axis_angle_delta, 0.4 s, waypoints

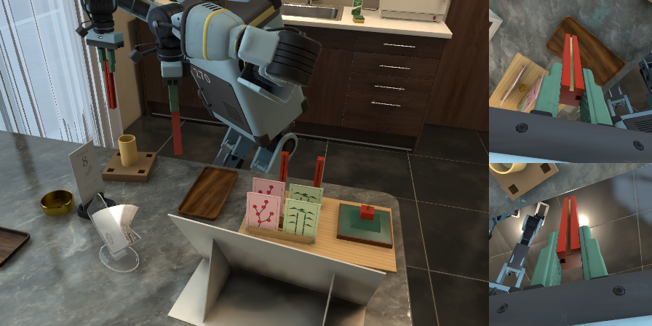R 374 -219 322, 4 0 -100, 54 -84 2, 20. L 377 231 356, 0 -1 -100, -47 -88 0, 19. Base. Camera 833 1084 783, -53 -66 -53, -79 62 3

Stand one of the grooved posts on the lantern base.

right position: -0.8 5.4 -12.6; rotation: -0.06 -0.54 0.84 19.6; gripper: 0.0
left position: 0.0 0.0 0.0; gripper: 0.0
